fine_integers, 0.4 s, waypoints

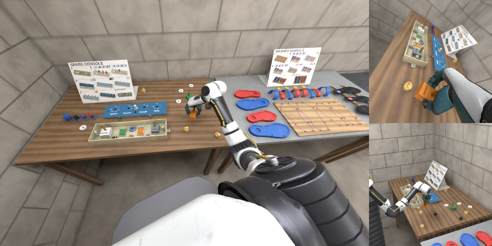R 500 -301 137, 0 0 -100, 68 73 0, 31, tips 15 23 124, 23 70 125, 6 69 125, -10 43 56, -22 42 51. Base. Head -25 52. Camera 61 -37 704, 55 -26 -79, -42 -91 0
49998,-30135,13718,-11474,-29233,15,3091,1495,2347,12438,2324,6953,12497,612,6922,12528,-1006,4296,5574,-2200,4210,5073,0,0,0,-4376,9092

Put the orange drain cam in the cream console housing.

51566,-17990,13770,-12043,-28980,-22,1606,1641,4017,12009,2243,6119,12310,551,5970,12235,-1035,4239,5592,-2146,4172,5072,0,-4,-1,-4355,9077
